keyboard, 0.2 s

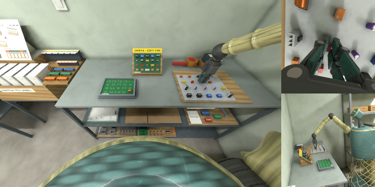R 479 510 572, 1 100 0, 0 0 -100, 11. Base. Camera 554, 0 76 65, 100 0 0

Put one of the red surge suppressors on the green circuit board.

> r6 w1 x11
